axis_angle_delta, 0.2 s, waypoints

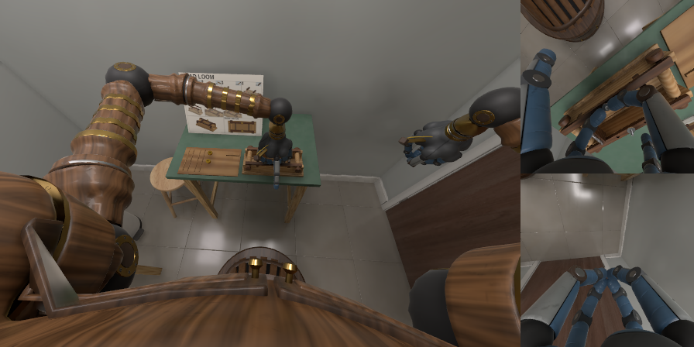R 556 -510 218, 27 -15 -95, 72 -62 31, 5, tips 0 -13 178, 11 0 179, 0 12 178, -12 0 178. L 563 2 84, 0 0 -100, -18 98 0, 11, tips 0 15 163, 121 0 175, 1 -16 163, -122 0 174. Base. Camera 104 5 732, 52 6 -85, 12 -99 0

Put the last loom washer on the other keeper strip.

right position: 0.0 0.0 0.0; gripper: 0.0; thumb: 0.0 0.2 -0.1; index: -0.4 0.0 -0.2; middle: 0.0 -0.4 -0.2; ring: 0.3 0.0 -0.2
left position: 0.0 0.0 -0.5; gripper: 0.0; thumb: 0.0 -0.3 -0.3; index: 0.0 0.0 0.0; middle: -0.1 0.5 -0.4; ring: 0.0 0.0 0.0
base: 0.0 0.0 0.0
